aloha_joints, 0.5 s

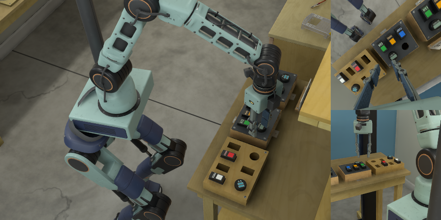R joints 10 23 7 99 -3 58 34, 516 -30 105, 0 0 -100, 57 82 0, 42. Torso joints 268. Camera 549 -845 1165, -25 59 -77, 96 28 -9
[0.166, 0.400, 0.131, 1.732, -0.058, 1.009, 0.593, 0.31, 0.268]

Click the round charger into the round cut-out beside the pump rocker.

[0.341, 0.417, 0.057, 1.705, -0.027, 1.020, 0.419, 0.34, 0.268]
